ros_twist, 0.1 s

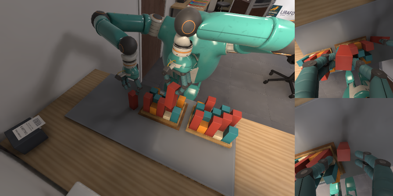R 481 -157 918, 0 1 -100, -21 -98 -1, 54, tips 0 -36 145, 12 35 147, -12 35 146. L 492 57 1043, 0 1 -100, -27 -96 -1, 33, tips 0 25 145, 12 -25 146, -12 -25 146. Base. Camera 900 151 1406, -61 -31 -73, -48 88 2

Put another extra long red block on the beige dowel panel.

right_twist: {linear: {x: 0.000, y: 0.000, z: 0.000}, angular: {x: 0.00, y: 0.00, z: 0.00}}
right_gripper: {position: 0.054}
right_thumb: {thumb_x: 0.000, thumb_y: 0.000, thumb_z: 0.000}
right_index: {index_x: 0.000, index_y: 0.000, index_z: 0.000}
right_middle: {middle_x: 0.000, middle_y: 0.000, middle_z: 0.000}
left_twist: {linear: {x: -0.211, y: 0.050, z: 0.033}, angular: {x: 0.04, y: 0.00, z: 0.60}}
left_gripper: {position: 0.018}
left_thumb: {thumb_x: 0.000, thumb_y: 0.000, thumb_z: 0.000}
left_index: {index_x: 0.000, index_y: 0.000, index_z: 0.000}
left_middle: {middle_x: 0.000, middle_y: 0.000, middle_z: 0.000}
cmd_vel: {linear: {x: 0.000, y: 0.000}, angular: {z: 0.00}}
